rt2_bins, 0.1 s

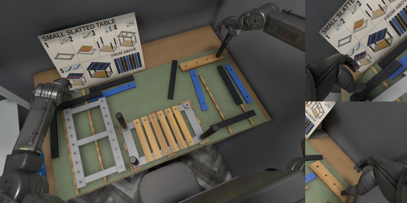R 635 -404 239, 0 0 -100, 99 12 0, 48, tips 12 9 104, 20 70 105, 5 69 105, -8 34 55, -18 33 50. L 655 318 137, 0 0 -100, -100 0 0, 38, tips 13 -14 104, 20 -65 105, 6 -64 105, -9 -34 55, -19 -34 49. Base. Camera 211 103 847, 35 -15 -92, -35 -94 2

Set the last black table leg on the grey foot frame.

0 132 116 126 129 128 131 101 128 128 128 128 128 128 128 128 128 128 128 128 128 128 128 128 128 128 128 128 128 135 128 128 128 128 128 128 128 128 128 128 128 128 128 128 128 128 128 128
